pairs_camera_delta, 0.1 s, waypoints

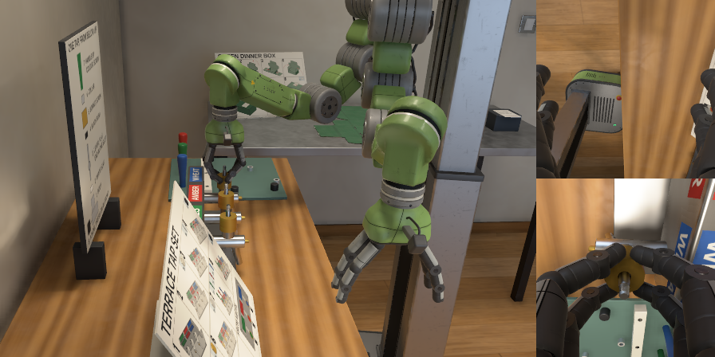R -110 -6 1301, -4 92 39, -98 3 -19, 3, tips 21 -7 143, 18 12 145, -18 13 145, -18 -14 146. L 183 168 803, -4 92 39, -100 -1 -8, 126, tips 18 74 147, 18 -74 147, -18 -74 147, -18 74 147. Base. Camera 648, 4 -92 -39

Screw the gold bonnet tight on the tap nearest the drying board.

R: position x=+1 y=-2 z=+0 rotation rx=-0.2 ry=+0.8 rz=+0.2 grip=-3 thumb thumb_x=-3 thumb_y=+16 thumb_z=-10 index index_x=+0 index_y=-30 index_z=-19 middle middle_x=+0 middle_y=-32 middle_z=-20 ring ring_x=+0 ring_y=+34 ring_z=-20 | L: position x=+0 y=-1 z=+0 rotation rx=-0.2 ry=+0.2 rz=+0.3 | base forward=+0 left=+0 turn_left=+0.0
